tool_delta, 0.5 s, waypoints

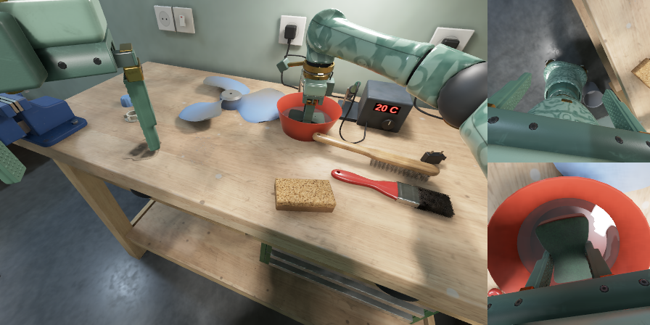R 175 327 529, 0 100 0, 22 0 98, 46. L -151 134 161, 0 100 0, 93 0 38, 110. Camera 360, 0 68 73, 100 0 0

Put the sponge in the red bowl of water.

R501500492501500501528 L500500500500500500500
